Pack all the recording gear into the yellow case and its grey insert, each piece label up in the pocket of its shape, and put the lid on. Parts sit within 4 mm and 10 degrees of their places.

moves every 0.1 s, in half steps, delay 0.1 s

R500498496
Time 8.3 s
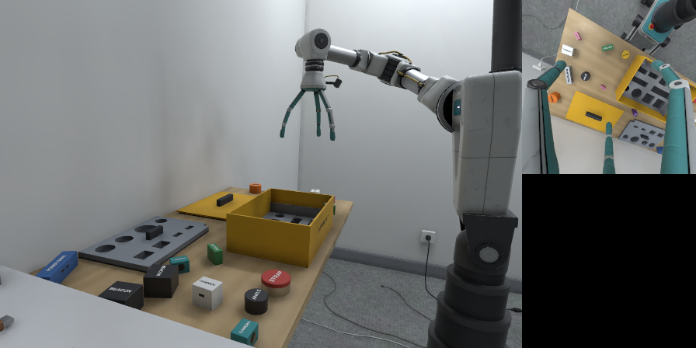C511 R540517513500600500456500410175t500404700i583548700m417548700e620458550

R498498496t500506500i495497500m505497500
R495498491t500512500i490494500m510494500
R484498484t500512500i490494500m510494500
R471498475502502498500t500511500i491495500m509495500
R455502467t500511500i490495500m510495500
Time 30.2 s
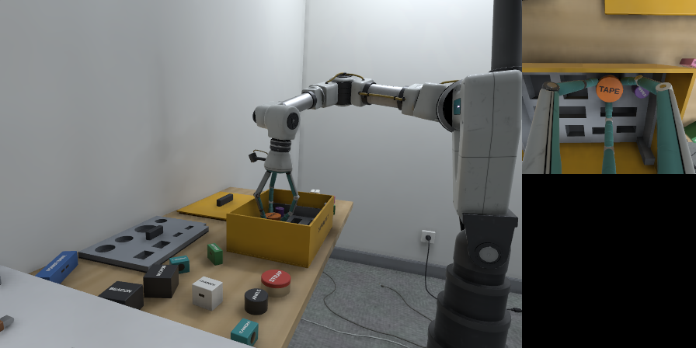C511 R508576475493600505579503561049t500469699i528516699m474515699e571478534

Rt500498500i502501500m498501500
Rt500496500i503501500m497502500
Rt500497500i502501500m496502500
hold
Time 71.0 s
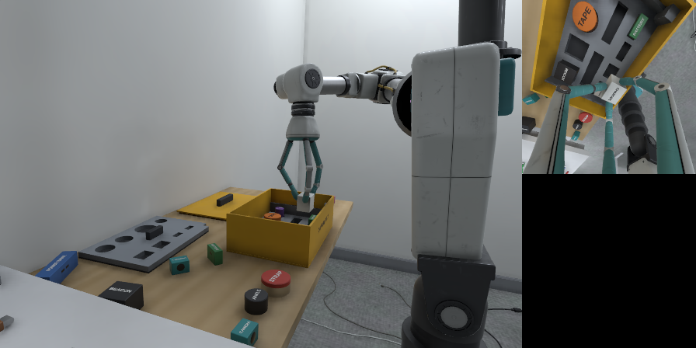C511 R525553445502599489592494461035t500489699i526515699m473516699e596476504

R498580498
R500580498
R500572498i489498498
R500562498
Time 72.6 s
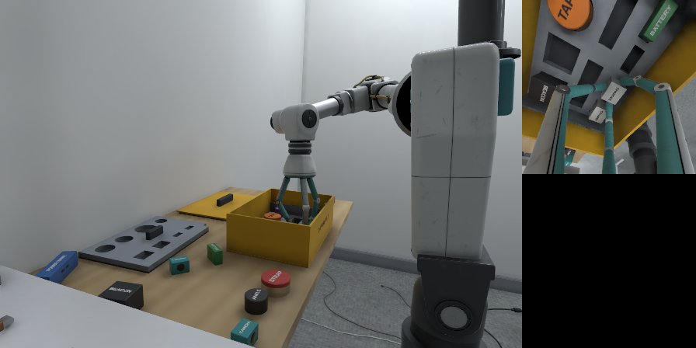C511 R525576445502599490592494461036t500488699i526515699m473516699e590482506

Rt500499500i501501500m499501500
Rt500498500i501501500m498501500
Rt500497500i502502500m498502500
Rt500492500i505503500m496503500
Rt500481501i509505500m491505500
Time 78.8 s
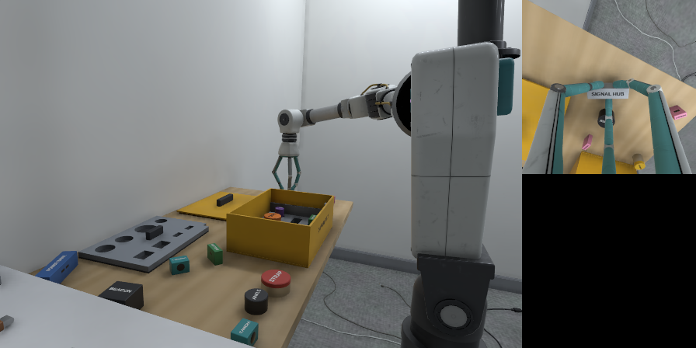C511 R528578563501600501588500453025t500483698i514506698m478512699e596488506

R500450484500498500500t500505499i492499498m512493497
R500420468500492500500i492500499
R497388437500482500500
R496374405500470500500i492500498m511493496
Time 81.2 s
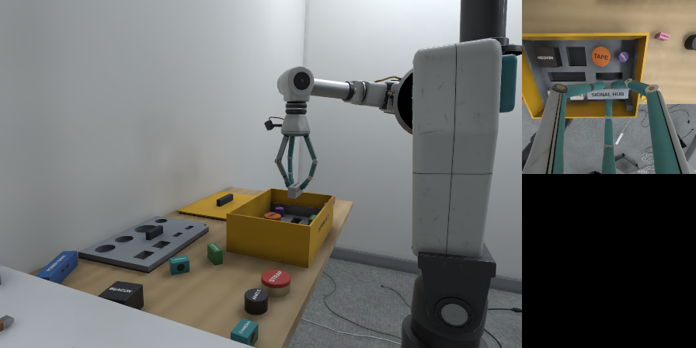C511 R523551474501600500580499560022t500485698i512505698m478512700e606485504

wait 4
R500498498
hold
hold
R502506500
R502520502
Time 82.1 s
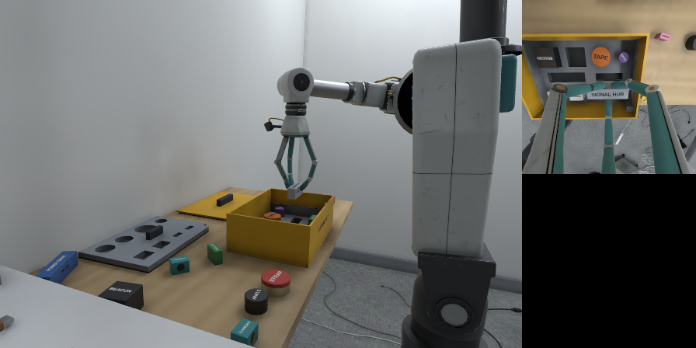C511 R523552475501600500580499560022t500485698i512505698m478512700e606485504

R502544502498502500500i492500498
R502566502
R502578500
R502580500
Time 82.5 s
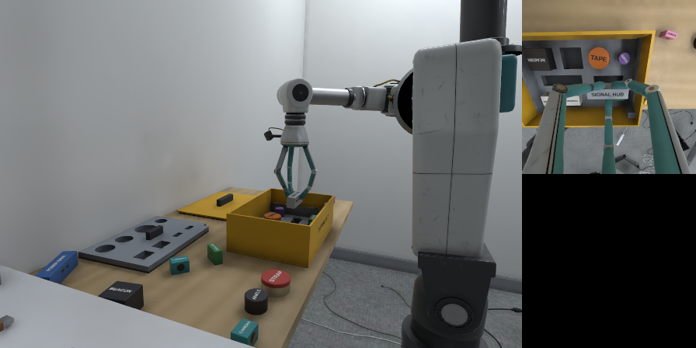C511 R523561475501600499581500559022t500485698i512505698m478512700e606487504

R502572498500500500500m512494496
R502560498
R500544498
R500530496
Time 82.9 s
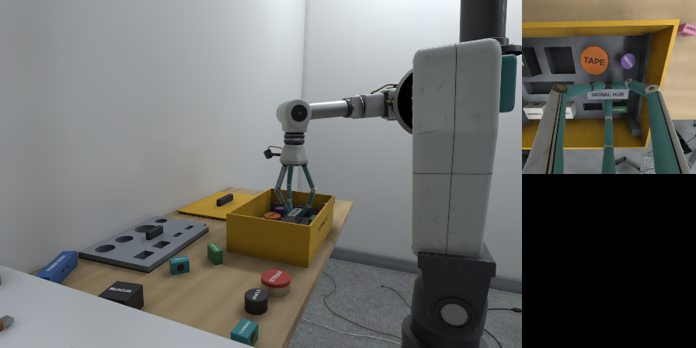C511 R523573476501600499581500559022t500485698i512505698m478512700e606489504

R500518496
hold
hold
hold
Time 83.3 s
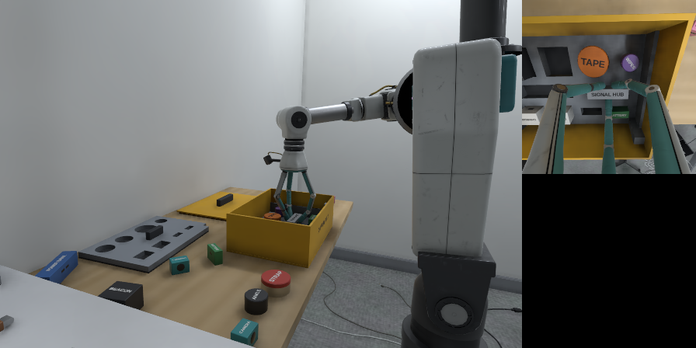C511 R523577476501600499581500559022t500485698i512505698m478512699e605490504

Rt500502500i496500499m506497499
Rt500499500i500500501m500500501
Ri501501500m499500500
Rt500498500i501501500m499501500
Rt500498500i502502499m499501499
Rt500497500i503502500m498501500
Rt500490501i511508501m494504500
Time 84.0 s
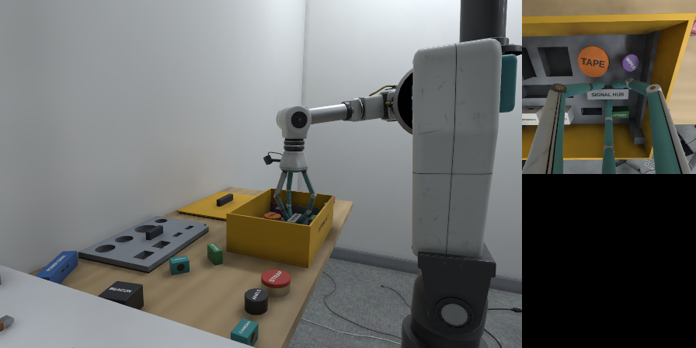C511 R523577476501600499581500559028t500482698i514506698m476513700e605490504

Rt500490501i511508501
R500498498t500492501m498502500
Rm501499499
R500494498m503498500
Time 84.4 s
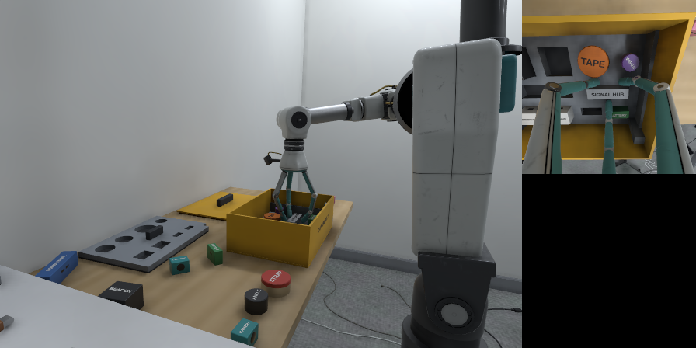C511 R523577476501600499581500559048t500472699i525514699m471517700e605490504

R500486496t500499500
R493462487m502499500
R481432472500502500500
R460406447
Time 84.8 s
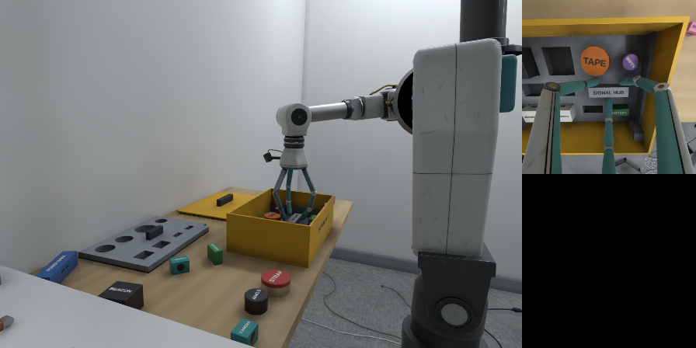C511 R523573475501600499581500559046t500470700i525514699m474515700e605490504

R439394419500504500500
R421404397498504500500t500494500i505503500m495503500
R412432386498506500500t500489500i510506500m491506500
R408462381496508500500t500489500i510506500m491506500
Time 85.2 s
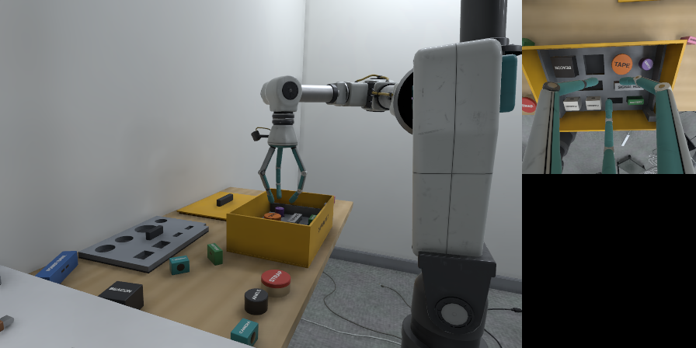C511 R511556461501600499582500557053t500467700i528516699m472516699e591483506

R409484379496510502500t500494500i506504500
R409494379494512501500
R409496379494514503500
R408498381494516503500e369462449
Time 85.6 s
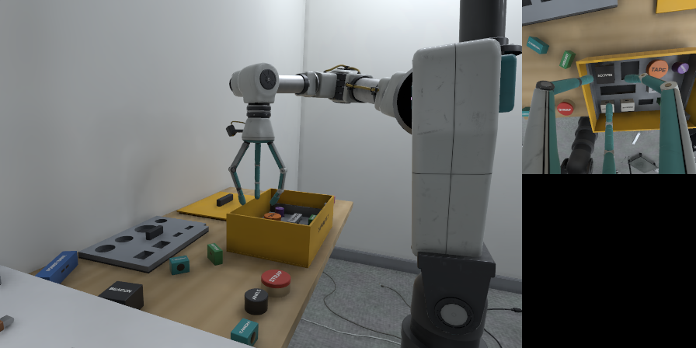C511 R495554440501600496586501552070t500459700i536521699m465521699e563477503

R409498379494518503500e378462442
R408502381494518503500e380472435
R409510379494516501500e383496431
R406516383494516501500e389506427
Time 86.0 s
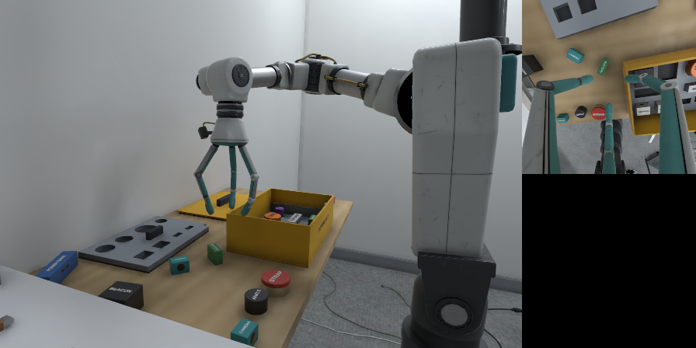C511 R478554419499600493591503542070t500459700i536521699m464521699e539471492

R408524381494514503500e392516420
R409532379494512503500e397524414
R408534381496510504500e402526407
R408534381496508502500e408528401
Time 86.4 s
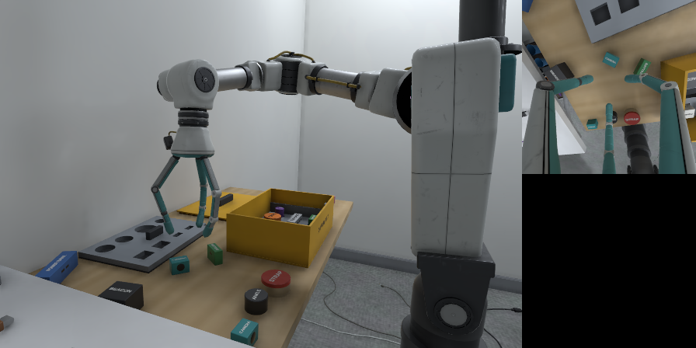C511 R461559399499599490594505535070t500459700i536521699m464521699e518472478

R410532383498508502500
R417528392
R430526406
R448520428
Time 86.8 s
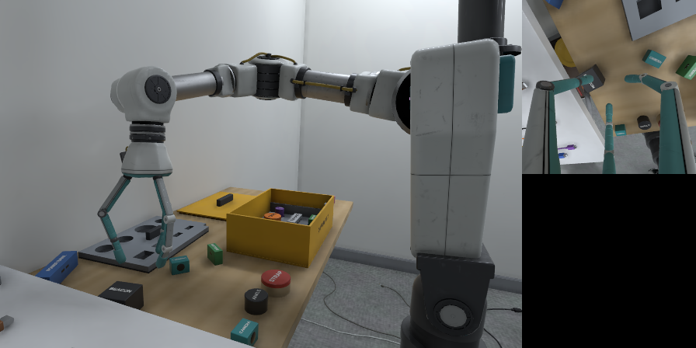C511 R446565379499599489595505531070t500459700i536521699m464521699e502477458

R467516454
R483512476
R493508489
R498504496
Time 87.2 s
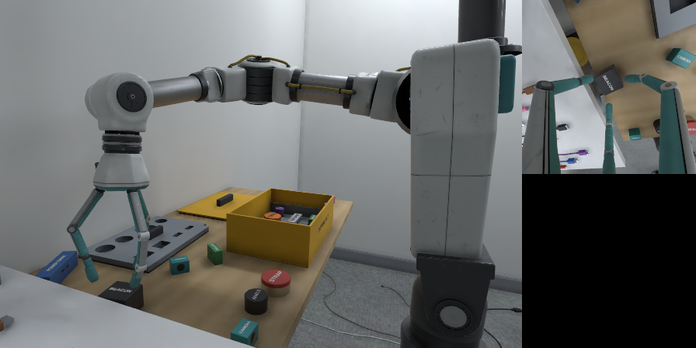C511 R440568371498599489595505530070t500459700i536521699m464521699e497480448

hold
hold
hold
R500510498
R498522498498502502500
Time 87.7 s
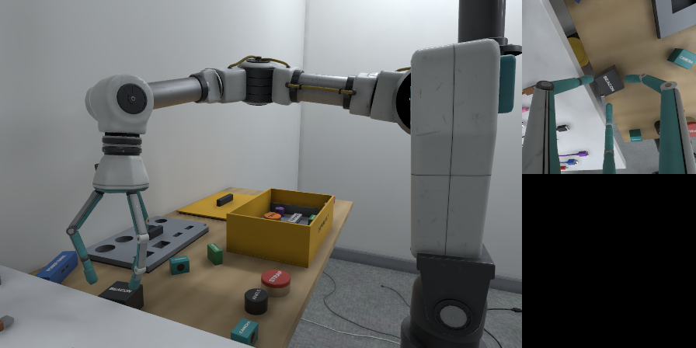C511 R440568371498599489595506531070t500459700i536521699m464521699e496481448

R498536498
R498540498
R500532498
R500520496t500503500i498499500m502498500
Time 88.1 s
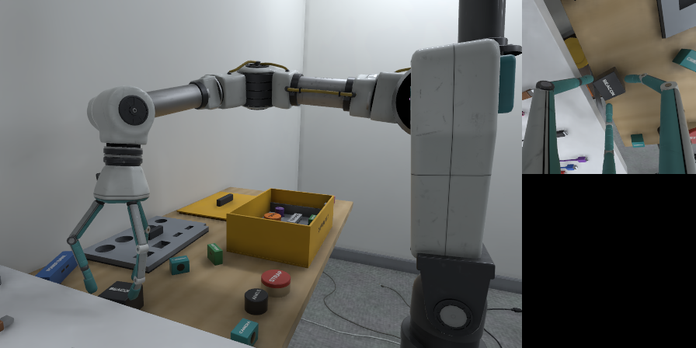C511 R439574371497599488595507530070t500459700i536521699m464521699e496484449

Rt500505500i496498500m504497500
Rt500505500
Rt500505500i496497500m504498500
Rt500505500i496497500m504498500
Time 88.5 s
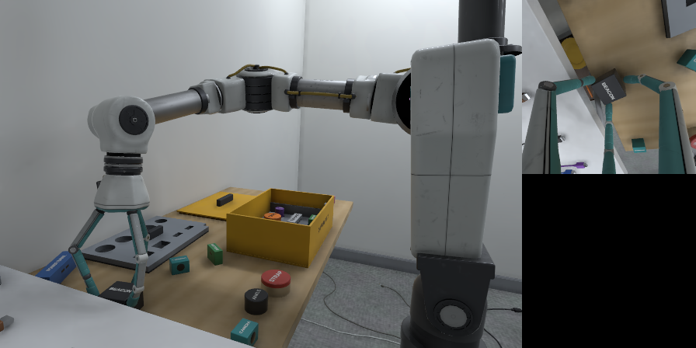C511 R439576371497599488595507530062t500463700i533519699m467519699e496486448

Rt500501500i496497500m501500500
Ri496498500m499500500
Ri496498500
Ri496498500
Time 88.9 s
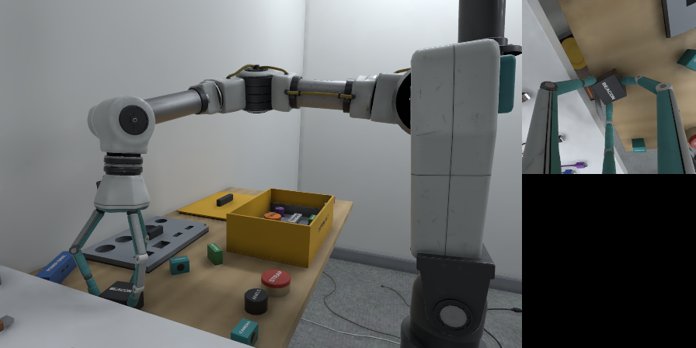C511 R439576371497599488595507530057t500464700i528516700m467519700e496486448

Rt500503499m504498499
Rt500508498i492496498m509494498
Rt500509498i490494497m512493498
Ri490494497
R500490498
R502478500
R506448505500504500500
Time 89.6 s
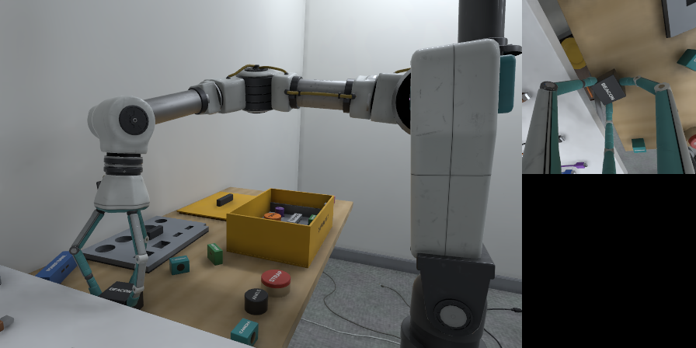C511 R439576371497599488595507530053t500466699i526515699m469518699e496485448

R513416513500508500500
R530386538500522500500
R549372564500538500500
R571386590500554500500e573416590
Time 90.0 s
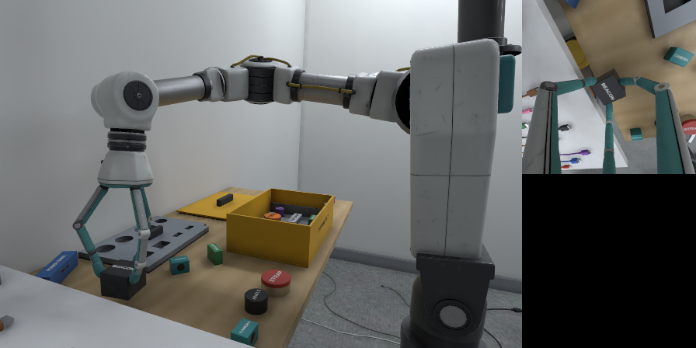C511 R441564374496599488597507525053t500466699i526514699m469518699e499478452

R583412608500566498500
R590448615500574498500
R592476619500576498500
R592492619500576498500
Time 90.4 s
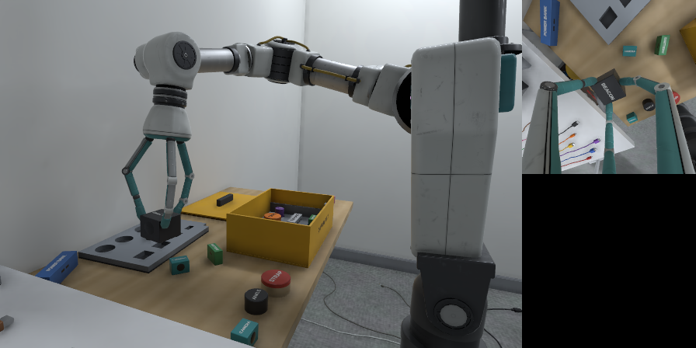C511 R454547392491599490599507488053t500466699i526514699m469518699e514465470

R592498617500576496500e613482589
R590498617500578496500e618486581
R590498617500578496500e623490574
R590498617500576498500e627502568
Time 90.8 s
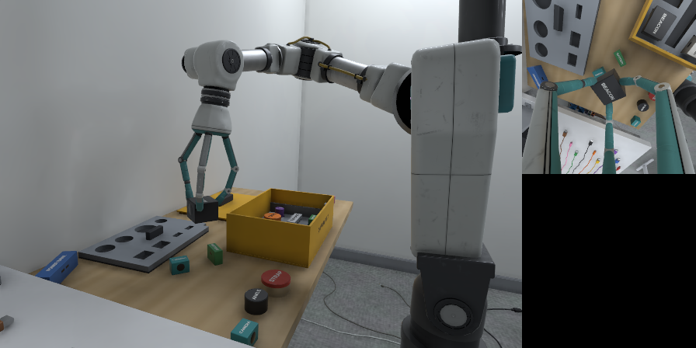C511 R470547413488599494583507444053t500466699i526514699m469518699e534461486

R590498617500576498500i490496498m509492498e632506561
R590500617500576498500
R588498614500574498500
R583498608500566498500
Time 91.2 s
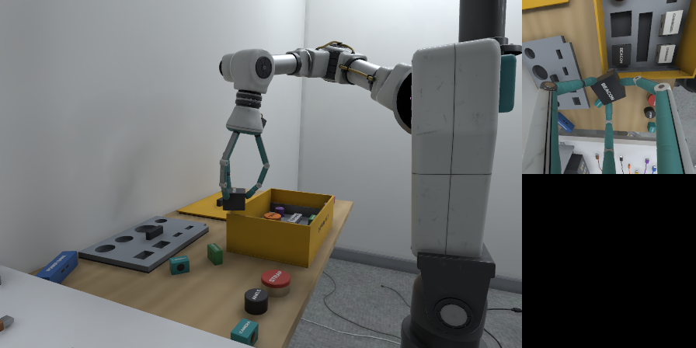C511 R485547435487599499549506413053t500466699i525515699m468518699e557462497

R576498597500556498500i492495498m511494498
R560500577502538498500
R542502555502522498500e571522510
R525506529e542516505
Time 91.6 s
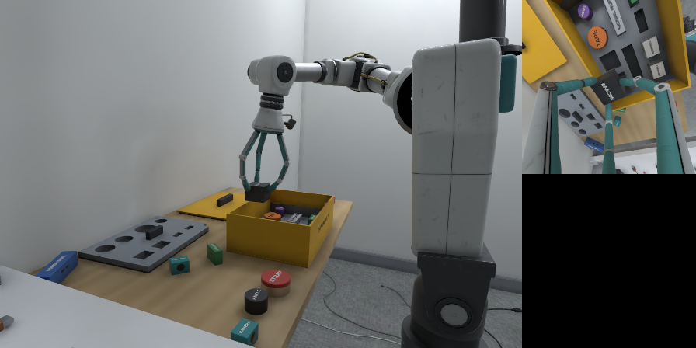C511 R499547453487599503515505401053t500466699i525515699m469518700e579468503

R513510513e522512502
R504510502502500498500
R500508498
R500504496
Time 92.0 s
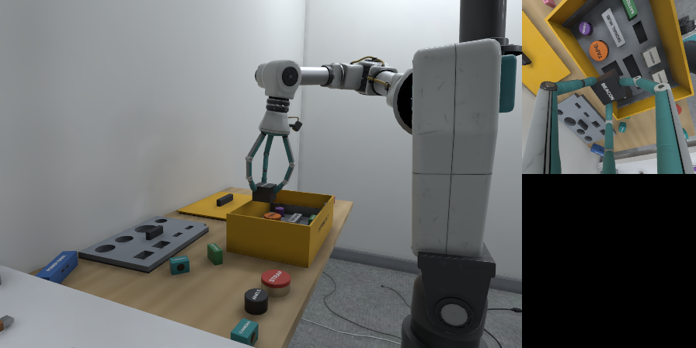C511 R502549458488599504511505401053t500466699i525515699m469518700e584470504

hold
hold
hold
R500508498
R500520498
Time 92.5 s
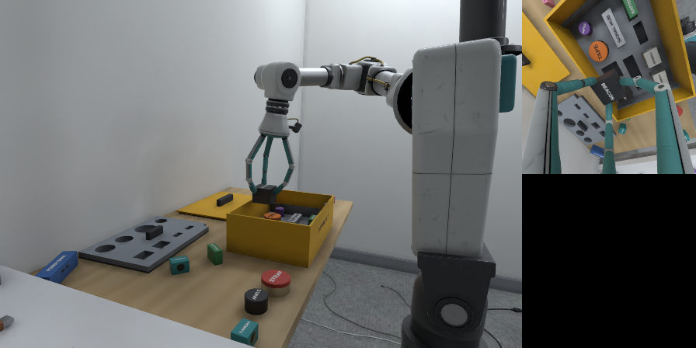C511 R502550458489599505511506401053t500466699i525515699m469518700e583470504

R500544496502502498500
R500564496
R500578496
R500580498502500500500e489522505
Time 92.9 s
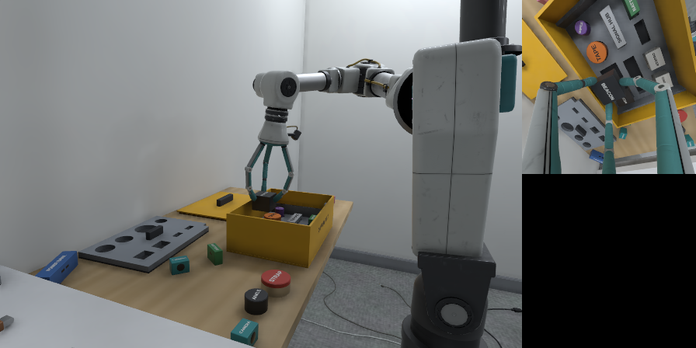C511 R502557458489599505511506401053t500466699i525515699m469518700e581472504

R502570498t500507499i492494498m511493497
R500558496
R500544496
R500530496
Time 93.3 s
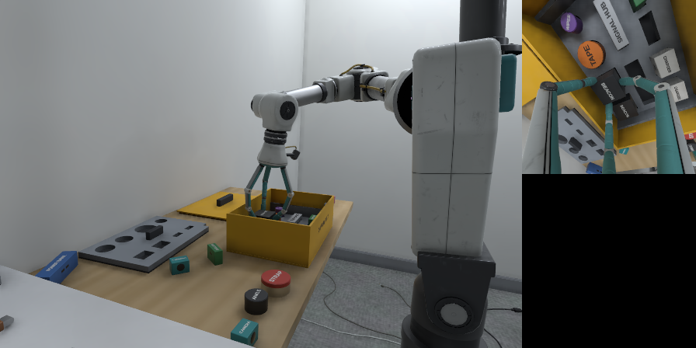C511 R502570458490599506511507401053t500466699i526514699m469518699e578475505

R500516496
R502508498
hold
hold
